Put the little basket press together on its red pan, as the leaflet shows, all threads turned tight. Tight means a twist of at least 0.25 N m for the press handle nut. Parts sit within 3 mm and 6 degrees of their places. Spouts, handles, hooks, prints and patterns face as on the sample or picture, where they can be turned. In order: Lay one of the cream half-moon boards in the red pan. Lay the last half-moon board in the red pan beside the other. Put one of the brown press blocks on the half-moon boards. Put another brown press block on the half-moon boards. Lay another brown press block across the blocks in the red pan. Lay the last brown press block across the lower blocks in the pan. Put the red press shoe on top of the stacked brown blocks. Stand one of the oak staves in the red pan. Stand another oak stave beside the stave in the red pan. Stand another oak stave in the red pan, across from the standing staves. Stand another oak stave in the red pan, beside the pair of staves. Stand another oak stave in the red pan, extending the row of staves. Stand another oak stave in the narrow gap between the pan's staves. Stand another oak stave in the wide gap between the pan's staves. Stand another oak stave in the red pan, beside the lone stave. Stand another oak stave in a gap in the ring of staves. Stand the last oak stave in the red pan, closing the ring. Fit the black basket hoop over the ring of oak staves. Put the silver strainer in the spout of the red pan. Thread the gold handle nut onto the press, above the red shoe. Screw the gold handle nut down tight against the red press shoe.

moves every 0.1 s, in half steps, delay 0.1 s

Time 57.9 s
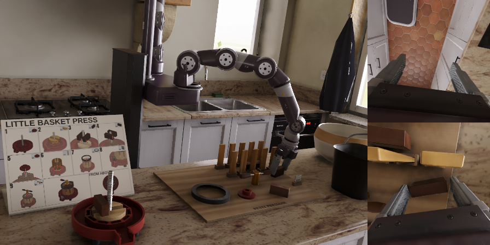C515 R619648637485598515571500570088e587536637 L462570803500600500450500586094e462464753

hold
R498498501500500500460
R498498501500500500460
R498498501500498500460
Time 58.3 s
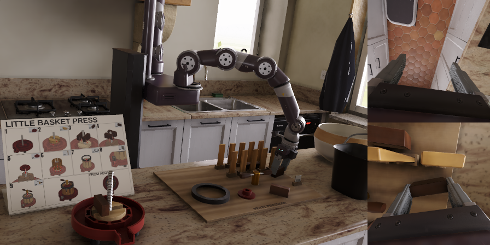C515 R619648637485598515571500570071e587536637 L462570803500600500450500586094e462464753

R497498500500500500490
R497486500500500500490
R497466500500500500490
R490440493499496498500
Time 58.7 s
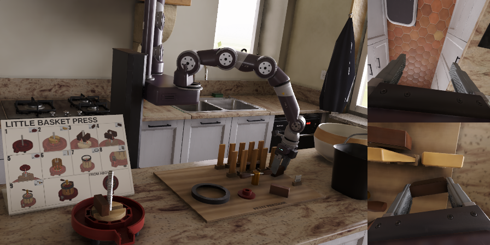C515 R619647637485598515571500570071e587535637 L462570803500600500450500586094e462464753

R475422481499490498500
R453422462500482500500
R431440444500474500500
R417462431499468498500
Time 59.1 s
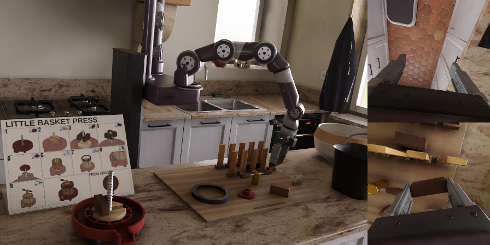C515 R613633631486598513565499576071e584521635 L462570803500600500450500586094e462464753

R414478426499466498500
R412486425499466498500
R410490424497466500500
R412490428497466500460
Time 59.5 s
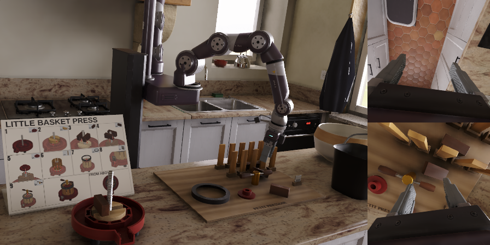C515 R596628616486599509545498589061e576511626 L462569803500600500450500586094e462464753

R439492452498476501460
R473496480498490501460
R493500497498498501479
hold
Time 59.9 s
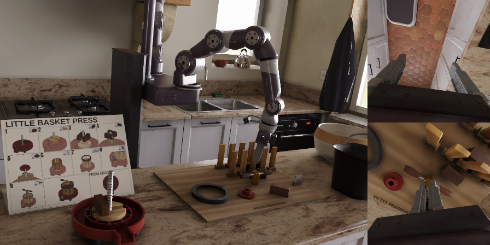C515 R586627607485599506532499595000e570507619 L462569803500600500450500586094e462464754

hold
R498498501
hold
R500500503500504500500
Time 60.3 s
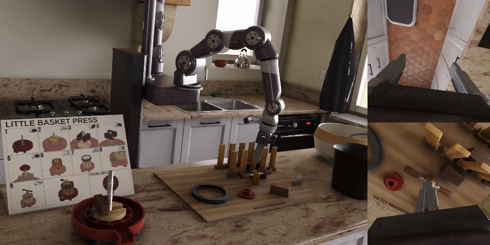C515 R586627608485599506532499595000e570507619 L462570803500600500450500586094e462464753

R503502505503510500540
R507506510504520502540
R512508514507528503540
R514510517507532503540
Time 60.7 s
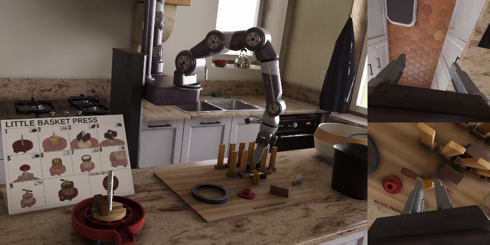C515 R587628609484598509542498591040e571508619 L462569803500600500450500586094e462464753

R514510517506534505540
R513510515506534505516
R515510514506534505500
R514510517506534505500
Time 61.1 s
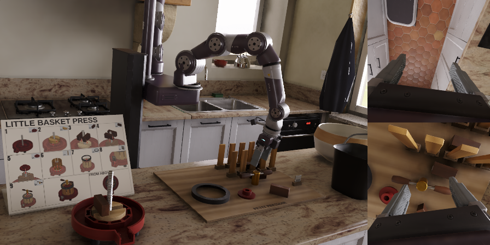C515 R590631612484597518562496578084e573512618 L462569803500600500450500586094e462464753

R514510517507534507500
R514510517507532507500
R513510515509532509500
R514510517507532510500
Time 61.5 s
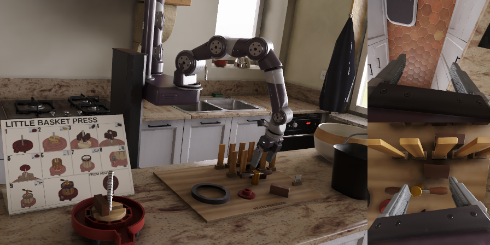C515 R594633615484595526579496561084e574517617 L462569803500600500450500586094e462464753

R512510516507532510500
R509514516505526507500
R503520515503516505500
R498518511502508503500
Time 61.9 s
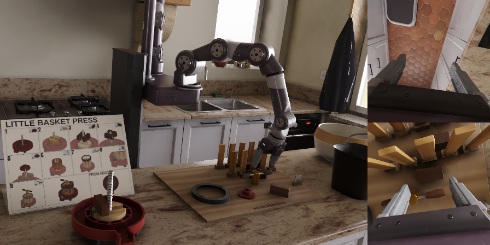C515 R596636619484593534590500543084e576522616 L462569803500600500450500586094e462464753

R499508506
hold
hold
R497500502
R495514506
